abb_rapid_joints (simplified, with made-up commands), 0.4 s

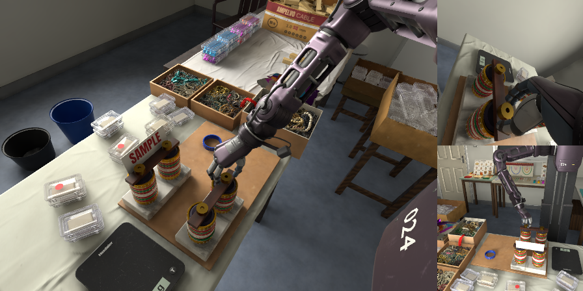R joints 73 69 -134 107 -26 -5 88, 340 -250 178, 0 0 -100, 65 76 0, 36, tips 12 15 105, 19 64 106, 5 64 106, -8 34 55, -18 32 50. Torso joints 880. Base. Camera 222 107 693, 26 -63 -73, -89 -46 8
MoveAbsJ [72.7,68.7,-133.6,106.6,-25.9,-5.3,87.6], v10, fine, tool0;
g_MoveTo 36.5;
Set_thumb [11.9,15.1,105.0];
Set_index [19.5,64.1,105.9];
Set_middle [4.7,64.1,105.5];
Set_ring [-8.0,34.2,55.2];
Set_little [-17.5,32.4,50.1];
Set_torso [880.0];
Set_base [0.0,0.0,0.0];

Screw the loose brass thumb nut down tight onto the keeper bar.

MoveAbsJ [74.1,66.6,-132.9,100.9,-30.6,9.5,81.3], v60, fine, tool0;
g_MoveTo 33.7;
Set_thumb [12.9,16.1,105.0];
Set_index [19.5,62.1,105.9];
Set_middle [5.7,62.1,105.5];
Set_ring [-8.1,34.2,55.3];
Set_little [-17.3,32.4,50.1];
Set_base [0.2,0.1,0.0];
